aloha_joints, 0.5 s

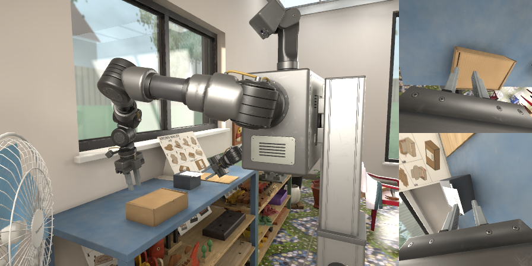R joints 69 62 -116 118 16 -53 -2, 554 -352 82, 82 2 -57, -57 -2 -82, 30. L joints 104 14 -127 80 -47 23 -19, 604 126 142, 0 -21 -98, 0 -98 21, 30. Torso joints 766. Base. Camera -152 871 447, 52 -85 -10, -86 -52 -1
[1.812, 0.250, -2.220, 1.405, -0.814, 0.403, -0.331, 0.27, 1.198, 1.088, -2.018, 2.055, 0.271, -0.922, -0.037, 0.27, 0.766, 0.000, 0.000, 0.000]

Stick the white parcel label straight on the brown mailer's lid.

[1.812, 0.250, -2.219, 1.404, -0.814, 0.403, -0.331, 0.27, 1.223, 1.053, -1.988, 1.986, 0.168, -0.890, 0.050, 0.27, 0.766, 0.000, 0.000, 0.000]
